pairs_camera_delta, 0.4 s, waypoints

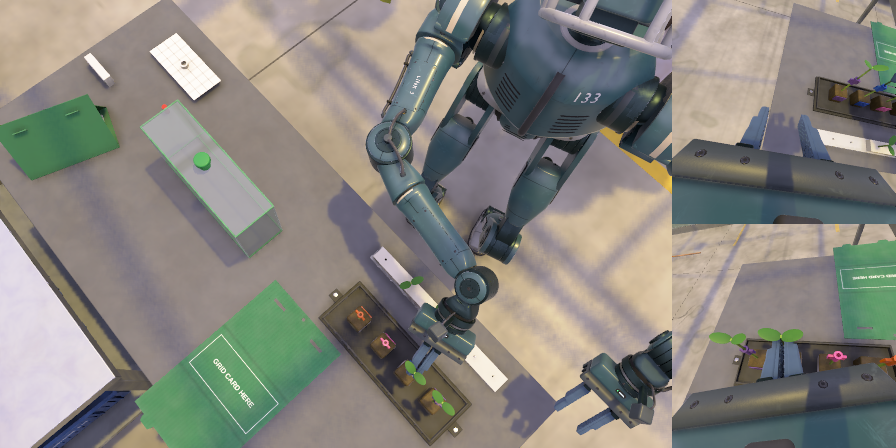R 149 274 980, -45 81 38, -83 -53 15, 4. L 423 343 932, -53 66 53, -66 -72 22, 42. Base. Camera 1160, 0 -30 -95

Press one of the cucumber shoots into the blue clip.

R: position x=+0 y=+1 z=+4 rotation rx=+0.2 ry=+0.1 rz=+0.0 grip=+3 | L: position x=+0 y=+0 z=+0 | base forward=+0 left=+0 turn_left=+0.0
